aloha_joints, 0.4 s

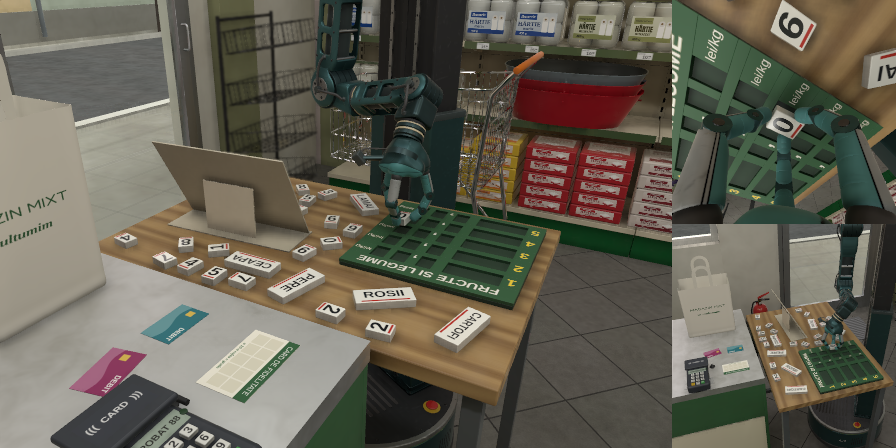R joints -99 -15 117 -37 -87 -113, 111 242 49, 0 1 -100, -88 -48 -1, 32, tips 0 -26 152, 20 12 152, -21 12 152. Torso joints 811. Base. Camera 777 1031 500, -49 -76 -42, -84 54 0
[-1.722, -0.258, 2.049, -0.654, -1.519, -1.976, 0.22, 0.000, -0.026, 0.152, 0.020, 0.012, 0.152, -0.021, 0.012, 0.152, 0.811, 0.000, 0.000, 0.000]

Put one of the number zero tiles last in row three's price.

[-1.719, -0.257, 2.038, -0.652, -1.510, -1.971, 0.12, 0.000, -0.025, 0.152, 0.016, 0.009, 0.150, -0.017, 0.010, 0.151, 0.811, 0.000, 0.000, 0.000]
